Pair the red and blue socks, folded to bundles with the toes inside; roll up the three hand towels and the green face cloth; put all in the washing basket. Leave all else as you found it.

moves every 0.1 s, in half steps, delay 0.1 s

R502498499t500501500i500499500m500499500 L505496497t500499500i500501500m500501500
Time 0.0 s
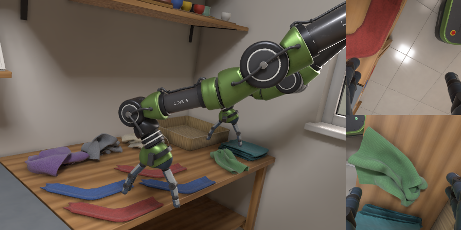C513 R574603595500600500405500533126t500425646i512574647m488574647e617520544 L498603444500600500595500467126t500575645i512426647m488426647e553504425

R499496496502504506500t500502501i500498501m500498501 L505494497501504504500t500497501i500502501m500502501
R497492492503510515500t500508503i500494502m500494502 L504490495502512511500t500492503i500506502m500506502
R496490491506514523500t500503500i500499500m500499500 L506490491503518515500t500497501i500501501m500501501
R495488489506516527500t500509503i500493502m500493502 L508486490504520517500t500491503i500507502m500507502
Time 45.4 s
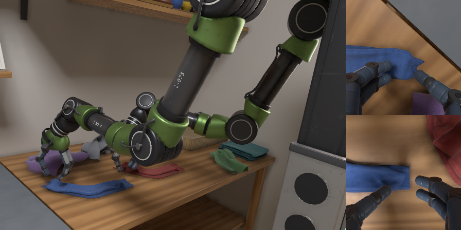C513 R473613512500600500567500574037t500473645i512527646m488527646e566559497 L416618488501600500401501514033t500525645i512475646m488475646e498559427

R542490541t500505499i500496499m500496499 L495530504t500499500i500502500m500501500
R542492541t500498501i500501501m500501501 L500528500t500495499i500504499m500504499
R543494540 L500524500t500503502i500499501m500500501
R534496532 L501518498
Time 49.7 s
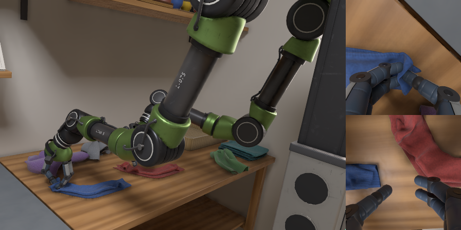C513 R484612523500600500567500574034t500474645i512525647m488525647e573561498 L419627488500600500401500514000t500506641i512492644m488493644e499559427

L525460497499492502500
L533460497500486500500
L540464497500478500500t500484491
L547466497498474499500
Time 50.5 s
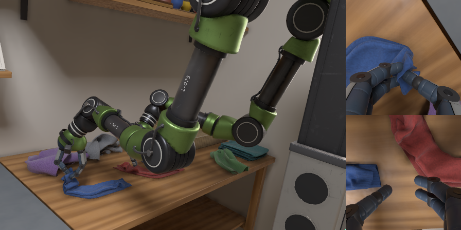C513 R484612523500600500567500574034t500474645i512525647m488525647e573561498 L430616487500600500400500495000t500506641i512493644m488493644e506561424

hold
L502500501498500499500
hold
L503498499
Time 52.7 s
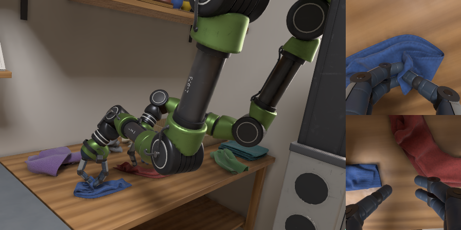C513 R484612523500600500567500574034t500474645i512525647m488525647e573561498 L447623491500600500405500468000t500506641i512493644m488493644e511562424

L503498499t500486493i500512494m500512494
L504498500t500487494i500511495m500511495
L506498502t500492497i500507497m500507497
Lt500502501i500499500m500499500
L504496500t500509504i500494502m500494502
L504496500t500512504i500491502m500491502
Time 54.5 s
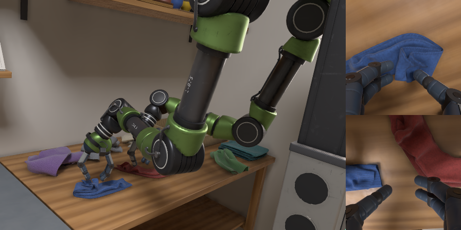C513 R484612523500600500567500574034t500474645i512525647m488525647e573561498 L449617492500600500405500468030t500524646i512477647m488477647e511562424

L432464454500526500500
L426466448500530500500
L425466447500530500500
L430466450500530500500
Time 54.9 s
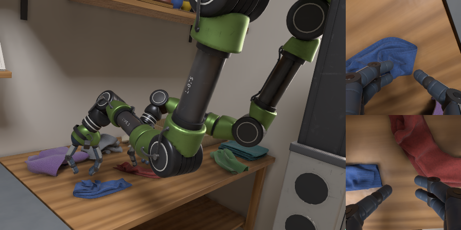C513 R484612523500600500567500574034t500474645i512525647m488525647e573561498 L441610487500600500402500479031t500525646i512476647m488477647e510563421

L452476464499520502500
hold
L494496494499504502500
hold
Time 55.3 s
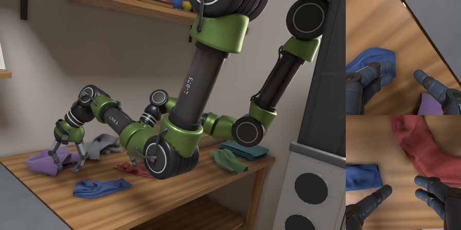C513 R484612522500600500567500574034t500474645i512525647m488525647e573561498 L430606479501600500400501494031t500525646i512476647m488477647e508563420

hold
hold
R520498517 L525498516500488500500
R538496536i500498500m500499500 L548500533500476500500
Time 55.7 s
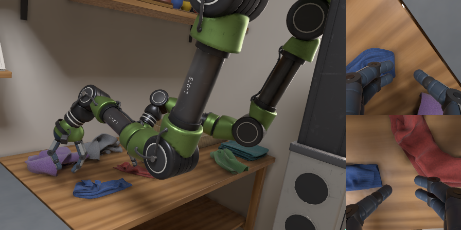C513 R484612523500600500567500574034t500474645i512525647m488525647e573561498 L429605479500600500400500495031t500525646i512476647m488477647e508563420

R553496551i500499500 L565500544500468500500
R555496554 L570500547500466500500
R557496555 L570500547500464500500
R555496554i500499500m500499500 L567502548500464500500
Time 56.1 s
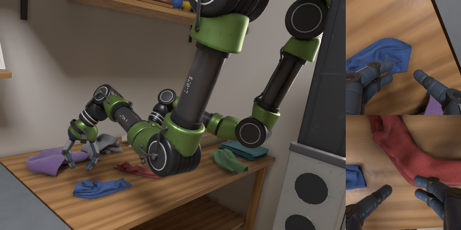C513 R492611531500600500567500574033t500474645i512524647m488525647e577562498 L440606487500600500403500477031t500525646i512476647m488477647e509562422

R555496554t500501500i500500499 L567502548500464500500
R554496553 L568502546500466500500
R555496554 L568504546500466500500
R554498553 L566508545500466500500
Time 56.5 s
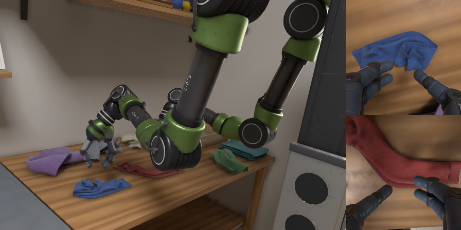C513 R502611541500600500567500574032t500475645i512524646m488524647e580563499 L451606495500600500410500456031t500525646i512476647m488477647e510561427

R552500552 L560518543500468500500
R551502550 L556526543500470500500
R550504548i500500501 L552534541499470497500
R547506545 L551538540501470498500
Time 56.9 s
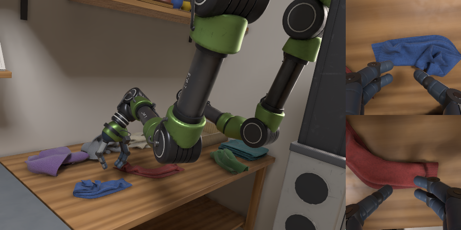C513 R511611550500600500567500574032t500475645i512524646m488524647e582563501 L462610503499600500420499440031t500525646i512476647m488477647e511560433

R544506542 L548540536501472498500
R540506538 L542538531500474500500
R529504528 L531538522500482500500
R520502517 L519534515500490500500
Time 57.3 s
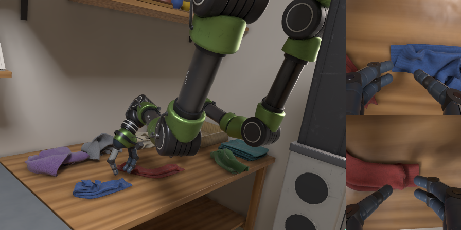C513 R518612558500600500567500574032t500475645i512524647m488524647e584563503 L470617509500600500431499427031t500525646i512476647m488477647e511557440

L511524505
hold
hold
hold
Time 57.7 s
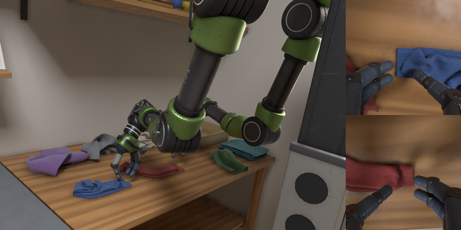C513 R520612559500600500567500574032t500475645i512524647m488524647e584563504 L472621511500600500433499426031t500525646i512476647m488477647e511556442

hold
hold
R499498497 L499498497
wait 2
L503510492
L506518490
L506522490
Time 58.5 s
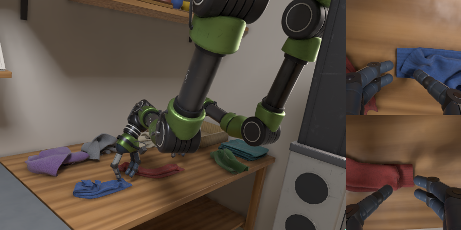C513 R520612559500600500567500574032t500475645i512524647m488524647e584563504 L471621511500600500433500426031t500525646i512476647m488477647e511556442

L504518493
L502514497
L501512498
hold
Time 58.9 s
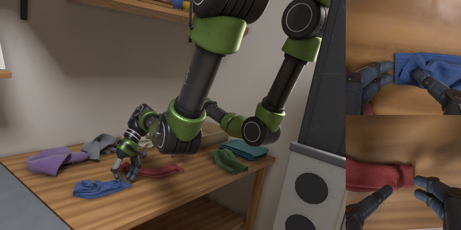C513 R520612559500600500567500574032t500475645i512524647m488524647e584563504 L472625509500600500433500426031t500525646i512476647m488477647e511557441

hold
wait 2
L501502498
hold
L501504498
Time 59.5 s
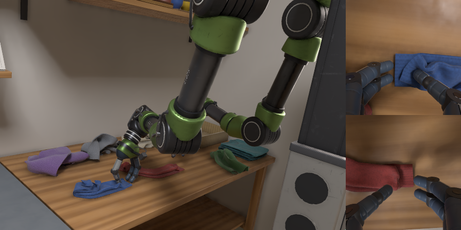C513 R520612559500600500567500574032t500475645i512524647m488524647e584563504 L472626510500600500433499426031t500525646i512476647m488477647e511557442

Lt500501500
R499498497
L500504496t500499500i500501500m500501500
Lt500496499i500503499m500504499
L499504494t500497500i500504500m500503500
L497504493t500497499i500503499m500503499
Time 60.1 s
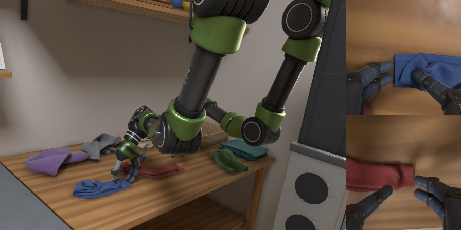C513 R519612559500600500567500574032t500475645i512524647m488524647e584563504 L472626509499600500433499426029t500523645i512477647m488478647e511557442

L497502493t500492497i500507498m500507498
R501498498 L497502493t500500501i500501500m500501500
L497502493t500495499i500504499m500505499
L497502493t500487496i500510497m500511497
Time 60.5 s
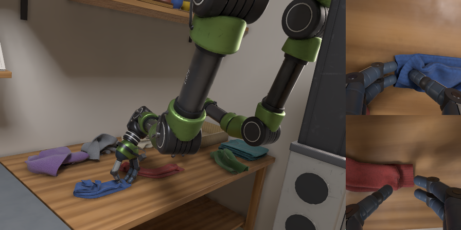C513 R519612559500600500567500574032t500475645i512524647m488524647e584563504 L472626509500600499433499426019t500518643i512482645m488482646e511557441

L497504493t500478490i500519493m500519493
L497502493t500480490m500517493
L497502493t500487494i500513496m500512495
L497502493i500510497m500511496
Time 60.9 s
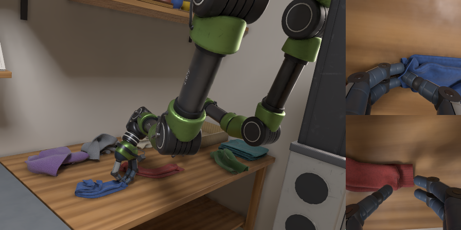C513 R520612559500600500567500574032t500475645i512524647m488524647e584563504 L471627508500600500433500426000t500505639i512493642m488493643e511557441

L497502493m500512496
L495502492t500488494i500511496m500513495
L495504492t500487494i500511495
L495504492i500512495m500513494
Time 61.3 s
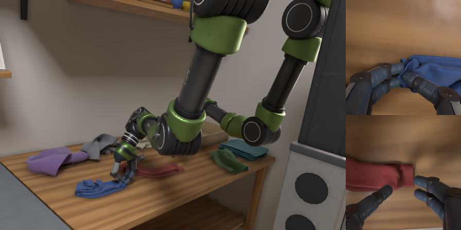C513 R520612559500600500567500574032t500475645i512524647m488524647e584563504 L471627507500600500433500426000t500505640i512494643m488493644e511557440

L497504493t500486493
Lm500514494
hold
hold
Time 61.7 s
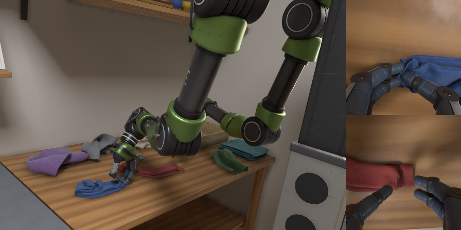C513 R520612559500600500567500574032t500475645i512524647m488524647e584563504 L470627507500600500433500426000t500504640i512494643m488493644e511557440

Li500513494
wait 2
L496490491503500495500
L491474487507500493500
L486462484511500490500
L481454481511500490500m500514493
L474454474515504488500
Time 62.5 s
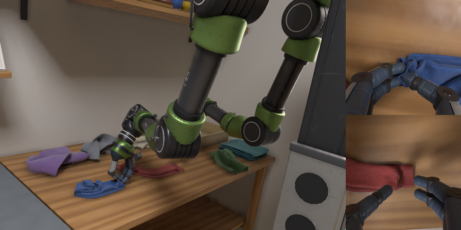C513 R519612559500600500567500574032t500475645i512524647m488524647e584563504 L469624506503600503433505426000t500505640i512495643m488494644e510558437

L466456468519506486500
L455460462521508482500
L454462461521508482500
L466474471515506488500
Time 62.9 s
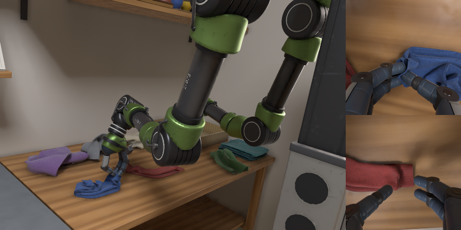C513 R520612559500600500567500574032t500475645i512524647m488524647e584563504 L464617502510599512432515428000t500505640i512495643m488494644e510561430

L482486484
hold
Lt500486493
hold
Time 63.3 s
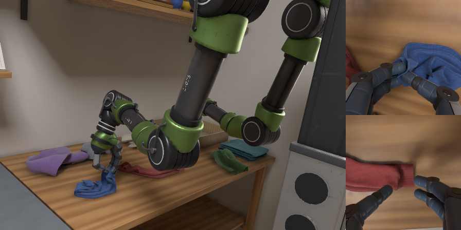C513 R519612559500600500567500574032t500475645i512524647m488524647e584563504 L459613498518597519431526432000t500504640i512495643m488494644e509561427

Lm500515493
Lt500486492i500513494
L489500491506504499500
L474502478512510496500t500485492
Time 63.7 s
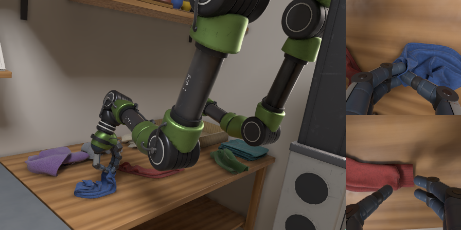C513 R519612559500600500567500574032t500475645i512524647m488524647e584563504 L459613498517597519431526432000t500504641i512495644m488493645e509561427

L461504468517516492500
L456504465519518493500
L457510468519516493500
L462516471515514495500
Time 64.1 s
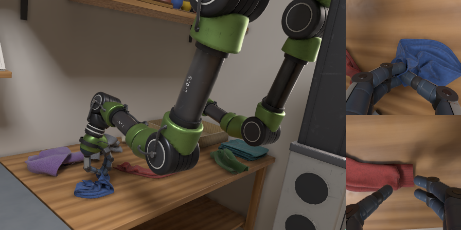C513 R519612559500600500567500574032t500475645i512524647m488524647e584563504 L453614493524594526427535441000t500504641i512495644m488493645e508562423

L467520474514512497500
L469522478512510496500
L472524480512510496500m500516492
L472526480512510496500
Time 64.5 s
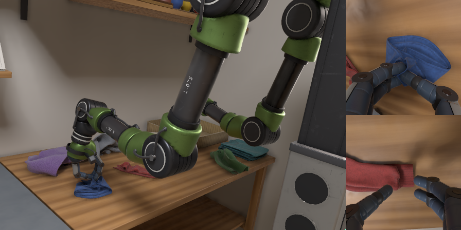C513 R519612559500600500567500574032t500475645i512524647m488524647e584563504 L447618489529590532424542450000t500504641i512495644m488493645e507562421

L479520484510508499500
L488510490
L496504495503502499500
hold
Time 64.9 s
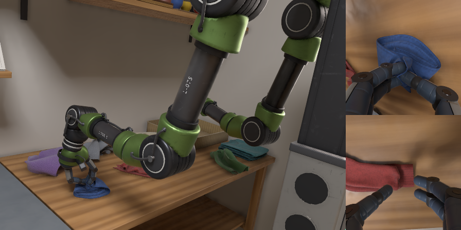C513 R519612559500600500567500574032t500475645i512524647m488524647e584563504 L443621487531588535423545455000t500504641i512495644m488493645e505562419

hold
L501498498
L499498497499500502500t500489495i500510496m500512495
L499496497t500491497i500508497m500510496
L499496497498500503500t500495498i500505498m500507497
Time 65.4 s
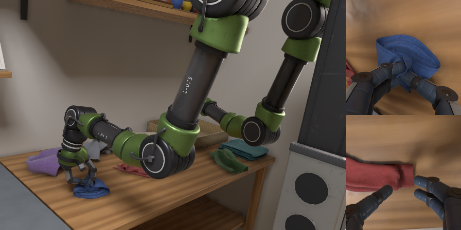C513 R519612559500600500567500574032t500475645i512524647m488524647e584563504 L443621487531588535423545456000t500504641i512495644m488493645e505562419

L498496496t500505502i500497501m500499500
L498496496496500502500t500511504i500492502m500493501
L495496497t500512504i500491502m500492501
L497496498496500502500t500512503i500491501m500491501
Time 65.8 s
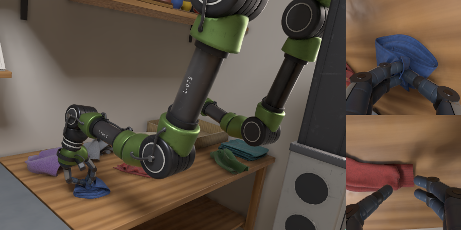C513 R519612559500600500567500574032t500475645i512524647m488524647e584563504 L442620487530589534422544455004t500511644i512490646m488490646e505562420

L498498496t500506501m500495501
L498498496498500503500t500504500i500495500m500495500
L498496496t500503500i500496500m500496500
L498496496498500503500t500504500i500496500m500496500
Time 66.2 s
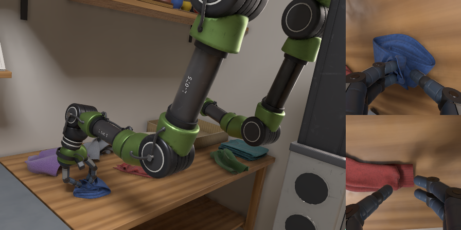C513 R519612559500600500567500574032t500475645i512524647m488524647e584563504 L441620486529590532422542454020t500519646i512482646m488482647e505562420

L498494496i500496500m500496500
L499484497495500504500t500503500
L500472500491500506500t500503500i500496500m500497500
L500462500489500510500
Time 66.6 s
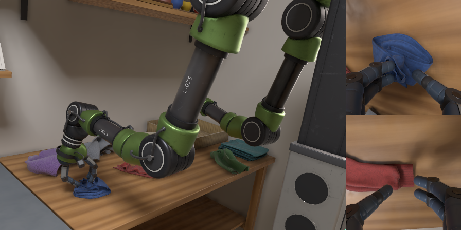C513 R519612559500600500567500574032t500475645i512524647m488524647e584563504 L441619486527591530421539453028t500523646i512478647m488478647e505562420

L502458504488502511500i500498500
L513460513487506513500m500499500
L523462524485510516500
L532464532483514520500
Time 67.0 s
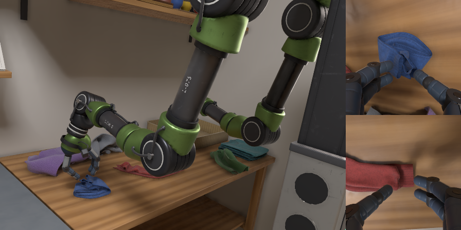C513 R519612559500600500567500574032t500475645i512524647m488524647e584563504 L441613487522594524418531452031t500525646i512476647m488477647e505562422

L534464536482516521500
L535464534480518523500
L532466532483516523500
L524476522489512514500
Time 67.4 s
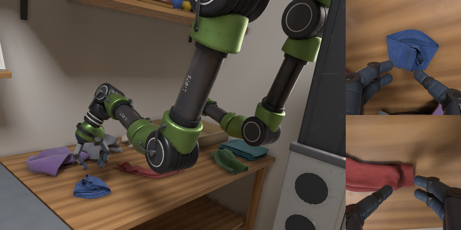C513 R519612559500600500567500574032t500475645i512524647m488524647e584563504 L447606493510599511410513458032t500525646i512476647m488476647e508562425

hold
hold
hold
L499500497500500500500
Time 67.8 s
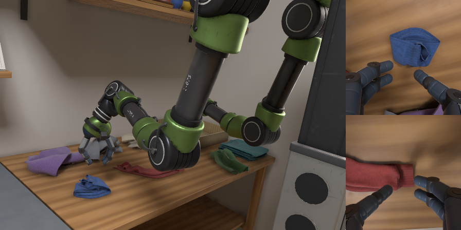C513 R519612559500600500567500574032t500475645i512524647m488524647e584563504 L449604495506600507408508461032t500525646i512476647m488476647e509561427

hold
L507500514499506502500
L519502541498514503500
L530504564497522505500
L536506578496528507500
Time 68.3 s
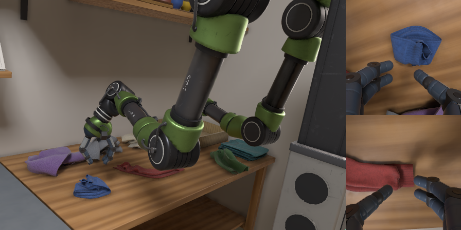C513 R519612559500600500567500574032t500475645i512524647m488524647e584563504 L450604498505600506407507464032t500525646i512476647m488476647e509561428

L537506583496530507500
L539506584497530505500
L538506581497528505500
L538508579497528505500
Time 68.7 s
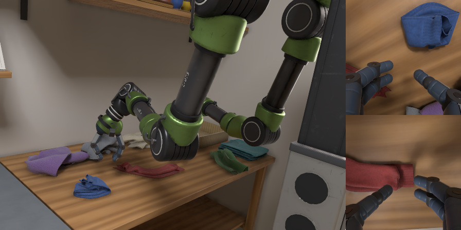C513 R519612559500600500567500574032t500475645i512524647m488524647e584563504 L456606512502600502402502480032t500525646i512476647m488476647e509558436

L534512576497526505500
L532518573499524502500
L528522568500524500500
L526526567502522501500
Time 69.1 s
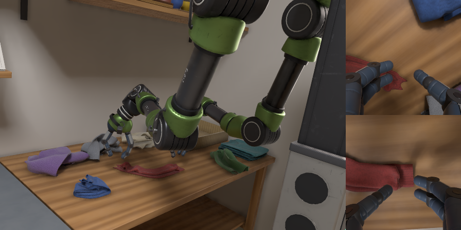C513 R520612559500600500567500574032t500475645i512524647m488524647e584563504 L462608525500600499400500496032t500525646i512476647m488476647e509555445

L526528564502522501500
L526530564502520501500
L520524551503518499500
L511514531
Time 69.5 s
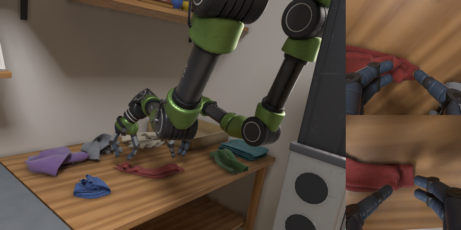C513 R520612559500600500567500574032t500475645i512524647m488524647e584563503 L466613537499600499400499510032t500525646i512476647m488476647e509550453

L505504510
hold
hold
hold
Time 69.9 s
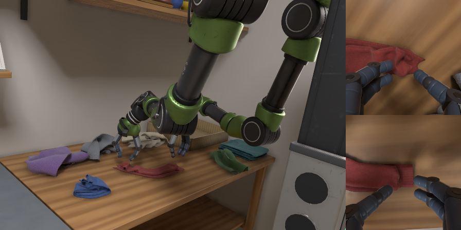C513 R520612559500600500567500574032t500475645i512524647m488524647e584563504 L468615542500600500401500514032t500525646i512476647m488476647e509548456

hold
L498510499t500501500i500499500m500499500
L497522501t500502500i500498500m500498500
L494528501
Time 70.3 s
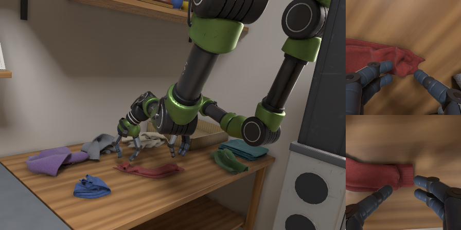C513 R520612559500600500567500574032t500475645i512524647m488524647e584563504 L468616542500600500401500514032t500525646i512476647m488476647e509548456

L496530500
L496528500
L498526499
L498524499500500500500
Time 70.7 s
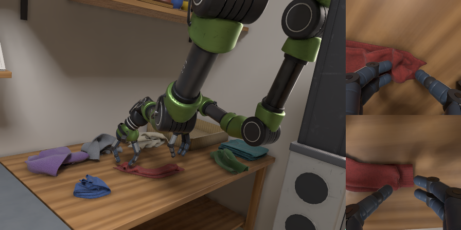C513 R520612559500600500567500574032t500475645i512524647m488524647e584563504 L467621542500600500401500514035t500527646i512474647m488474647e508547458

L501522498
L501514498
hold
hold
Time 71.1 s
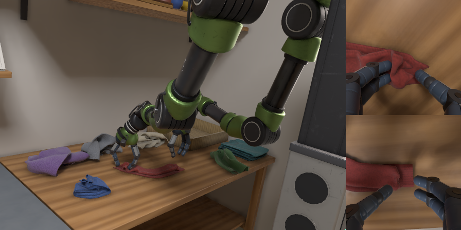C513 R520612559500600500567500574032t500475645i512524647m488524647e584563504 L467625542500600500401500514035t500527646i512474647m488474647e508546459

hold
L500500496
L500502496
L499506497
L499506497
L501506498
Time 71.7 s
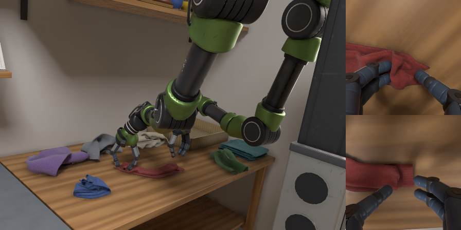C513 R520612559500600500567500574032t500475645i512524647m488524647e584563504 L467626542500600500401500514035t500527646i512474647m488474647e508546459

L502508497
hold
L499504497
L500504496t500497499i500501500m500501500
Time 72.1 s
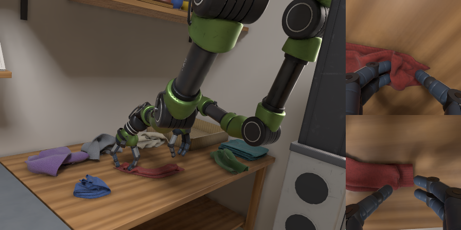C513 R520612559500600500567500574032t500475645i512524647m488524647e584563504 L467626542500600500401500514035t500527646i512475646m488475646e507545460

L502504497t500493498i500504499m500504499
L505504496t500499499i500500501m500500501
L508504495t500493498i500505499m500505499
Lt500499501i500501501m500501501
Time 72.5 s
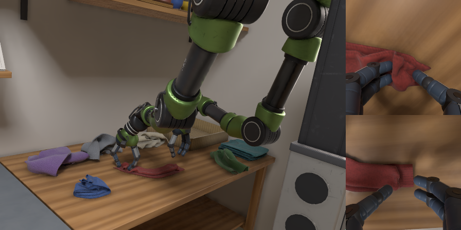C513 R520612559500600500567500574032t500475645i512524647m488524647e584563504 L467626542500600500401500514029t500523644i512476646m488477646e507545460

L508504495t500498501i500503501m500503501
L506504494t500498501i500502501m500502501
L508504495i500503501m500503501
L508504495t500496501i500503501m500503501
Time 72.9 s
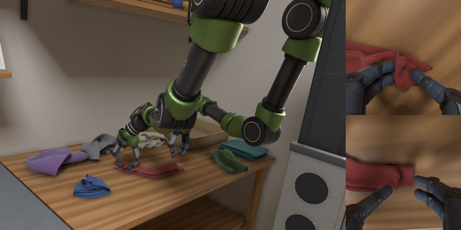C513 R520612559500600500567500574032t500475645i512524647m488524647e584563504 L468626542500600500401500514022t500520645i512481646m488481646e508546460

L508504495i500503501m500503501
L506506494t500496501i500503501m500504501
L506506494t500496500i500504501m500504501
L506504494t500495499i500504500m500504500
